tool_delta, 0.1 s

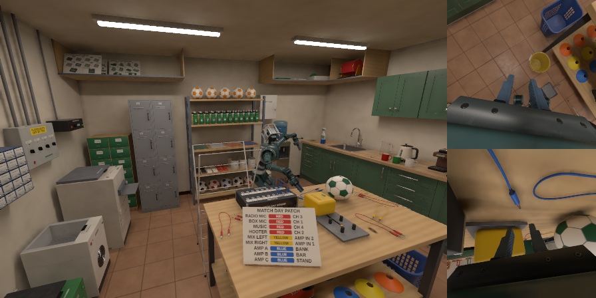R 701 774 1563, 54 70 -48, 67 -1 74, 32. L 1045 623 2499, 38 90 -21, -48 0 -88, 32. Base. Camera 862, 0 23 97, 100 1 0

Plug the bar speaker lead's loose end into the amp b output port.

R502499501500500500500 L500500500 B500500500
